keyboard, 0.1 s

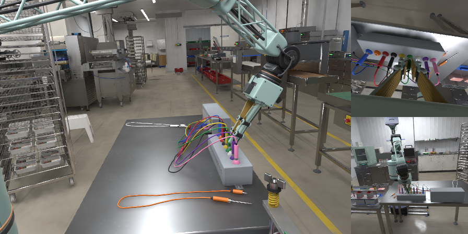R 203 347 884, -50 86 -2, 4 -1 -100, 12. Base. Camera 473, -2 27 96, 100 6 0

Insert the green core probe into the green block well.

> z15
